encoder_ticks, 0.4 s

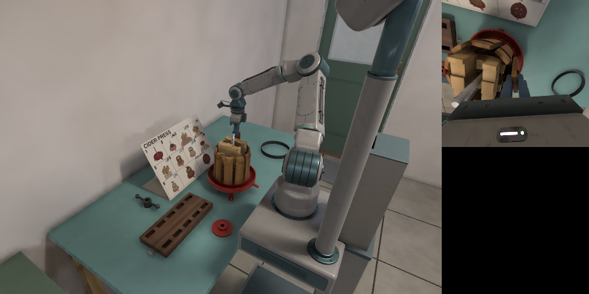R joints 78 48 61 103 -49 60 -15, 466 -299 248, 0 0 -100, 29 -96 0, 11. Torso joints 597. Base. Camera -82 738 894, 45 -72 -53, -85 -53 1
2940,2598,2743,3225,1487,2727,1880,11,597,0,0,2048

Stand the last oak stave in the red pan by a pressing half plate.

2934,2604,2727,3244,1472,2701,1892,0,597,0,0,2048
